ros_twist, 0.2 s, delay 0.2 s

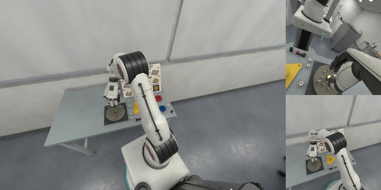R 521 96 131, -2 3 -100, -82 58 4, 31, tips 21 40 177, 34 92 178, 9 93 178, -14 57 94, -30 56 84. Camera 9 121 804, 56 -30 -77, -47 -88 0

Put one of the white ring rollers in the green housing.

twist: {linear: {x: 0.002, y: -0.149, z: -0.116}, angular: {x: 0.01, y: 0.01, z: 0.30}}
gripper: {position: 0.031}
thumb: {thumb_x: 0.000, thumb_y: 0.000, thumb_z: 0.000}
index: {index_x: 0.000, index_y: 0.000, index_z: 0.000}
middle: {middle_x: 0.000, middle_y: 0.000, middle_z: 0.000}
ring: {ring_x: 0.000, ring_y: 0.000, ring_z: 0.000}
little: {little_x: 0.000, little_y: 0.000, little_z: 0.000}
